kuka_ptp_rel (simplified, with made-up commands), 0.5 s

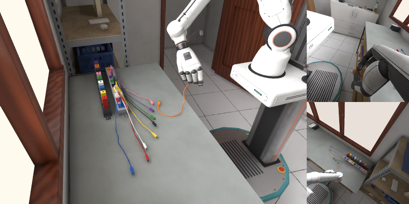R joints 34 28 118 -127 -82 79, 371 -102 75, -33 8 -94, 22 98 0, 1, tips 26 49 155, 26 80 158, 9 64 89, -14 61 79, -31 60 72. Torso joints 566. Base. Camera 881 698 651, -25 -76 -61, -95 31 0

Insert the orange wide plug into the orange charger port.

PTP_REL {A1 -0.06, A2 -0.06, A3 0.06, A4 0.00, A5 0.06, A6 0.01}
GRIP(0.0)
SET_base({forward -0.6, left -108.3, turn_left 0.01})
